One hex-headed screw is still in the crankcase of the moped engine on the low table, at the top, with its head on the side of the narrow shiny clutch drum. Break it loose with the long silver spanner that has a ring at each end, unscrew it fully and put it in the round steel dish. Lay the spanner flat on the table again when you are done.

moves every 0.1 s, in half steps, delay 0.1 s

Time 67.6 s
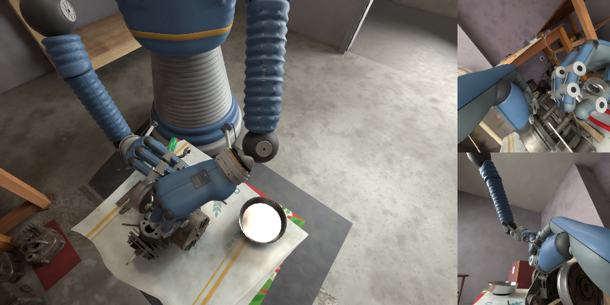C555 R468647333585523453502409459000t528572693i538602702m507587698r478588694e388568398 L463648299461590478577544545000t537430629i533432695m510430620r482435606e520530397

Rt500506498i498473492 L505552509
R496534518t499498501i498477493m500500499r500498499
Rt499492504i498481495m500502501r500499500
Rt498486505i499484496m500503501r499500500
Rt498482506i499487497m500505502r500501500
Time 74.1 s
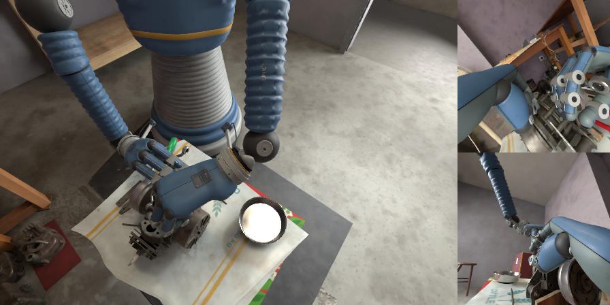C555 R469652334584532457510412454009t527565696i539611703m507589699r478595694e389565396 L463648299462590479578544545000t537430629i533433694m510430620r482435606e520530397

Rt503523491i497460490m500493497r501496499
Rt502519492 Li499502499
Rt501510496i498463490m500497498r500497499
Rt499497501i499470492m500500499
Rt498489505i499474494m500503501r500499500 Li499503499
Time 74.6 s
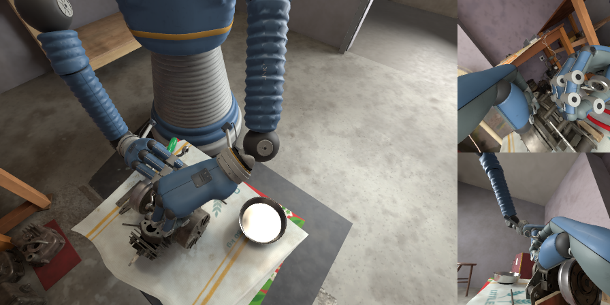C555 R469652333584532457510412454000t530585688i538605702m507584696r478592693e389565396 L463648299461590478577544545000t537430629i533433694m510430620r482435606e520530397

Rt497484506i499478496m500504502r500501501
Rt497481507i499482497m500505503r500501501
Rt498490503i499477495m500503501
Rt501508497i498468493m500498499r500497499
Rt503522491i498461490m500494497r500495498 Li499502499
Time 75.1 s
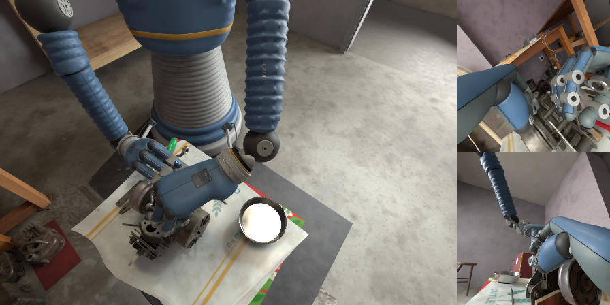C555 R469652334584532457510412454008t527566696i538610703m507589698r478595694e389565396 L463648299462590479578544545000t537430629i533433695m510430620r482435606e520530397

Li499501499
Rt501510495
Rt499496502i498470493m501500500r500499500
Rt499496502i498470492m501500500r500499500
Rt498492504i498473493m500501501
Rt497487505i498476494m499503501r500499500
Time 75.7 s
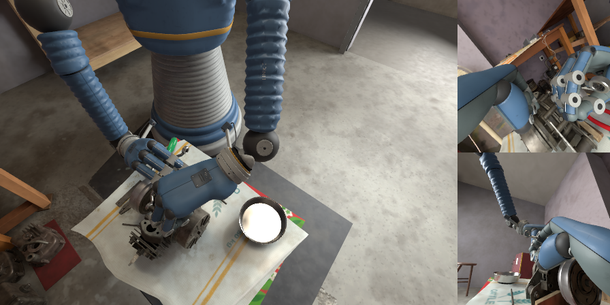C555 R469652334584532457510412454000t530583689i539605702m508584696r478593693e389565396 L463648299462590478577544545000t537430629i533433694m510430620r482435606e520529397

Rt497482507i498481497m499505502r500501500
Rt497482506i499482497m500505502r500501500
Rt499494502i499476496m500502501r500499500 Li499502499
Rt501511496i498467493m500497499
Rt503524490i498460489m500493497r501496499
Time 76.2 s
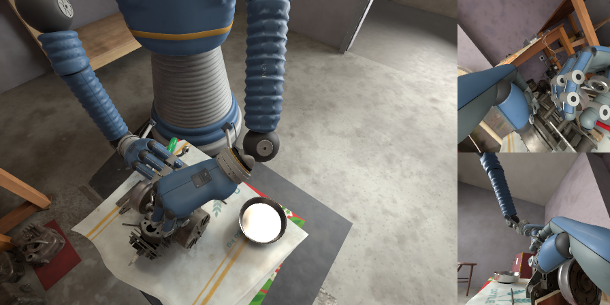C555 R469652334584532457510412454011t527563696i539612703m507589699r478596694e389565396 L463648299462590478577544545000t537430629i533433694m510430620r482435606e520530397

Rr501495498
Rt501510495i498464490 Li499503499
Rt499498502i497471493m501500500r500498499
Rt498490505i498475495m500502501r499500500
Rt498485506i499478496m500504502r500501501
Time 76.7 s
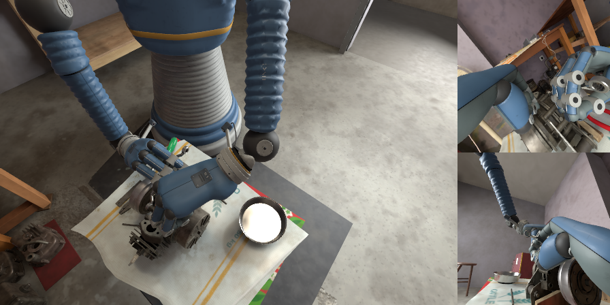C555 R469652334584532457510412454000t530584688i538604701m507584697r478593693e389565396 L463648299462590478577544545000t537430629i533433694m510430620r482435606e520529397

Rt497481507i499480497m500505502r500501501 Li499502499
Rt498484505i498479496m500505501
Rt500502499i498471493m500499499r500498499 Li499501499
Rt502519493i498463491m500495498r500496498
Rt503523491i498462490m500494498 Li499501499
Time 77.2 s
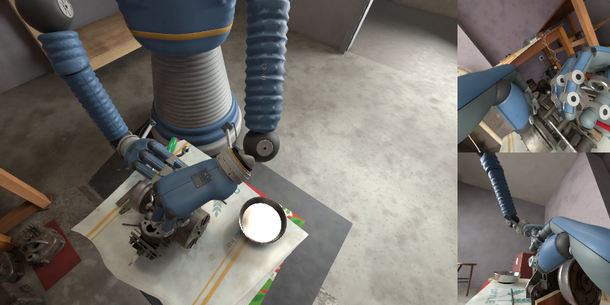C555 R469652334584532457510412454009t527565696i538610703m507589698r478596694e389565396 L463648299462590479578544545000t537430629i533433694m510430620r482435606e520530397

Rt502514494m500496498
Rt500503498i498467491m500498499
Rt498493503i498472493m500501500r501500500
Rt498487505i499476495m500503501r500501501 Li499502499
Rt497483507i499480497m500504502r500501501
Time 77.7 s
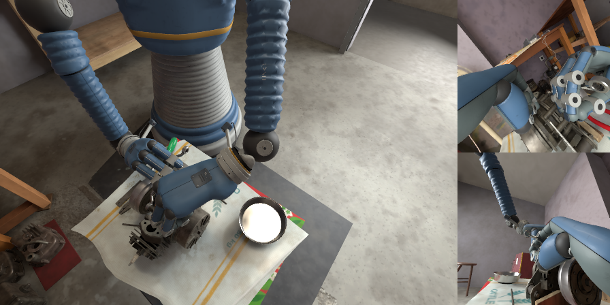C555 R469652334584532457510412454000t530583689i538604701m507585696r478593692e389565396 L463648299462590478577544545000t537430629i533433694m510430620r482435606e520529397

Rt497481506i499482497m500505502r500501501 Li499503499
Rt499493502i498477495m500502501r500499500 Li500503499
Rt501510497i498467493m500497499r500497499
Rt503524491i498461490m500493497r500495498
hold
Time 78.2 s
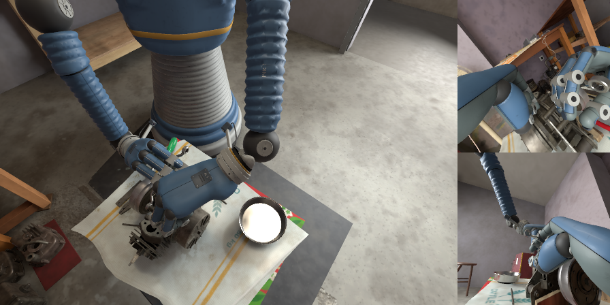C555 R469652334584532457510412454006t527568695i538610703m507588698r478596694e389565396 L463648299462590479577544545000t537430629i533433694m510430620r482435606e520530397

Rt501510495
Rt499497501i498471493m501500500r500499500
Rt498489504i498475494m500502501
Rt498484507i499478496m500504502r500501500 Li499502499
Rt497480507i499481497m500506502r500501500
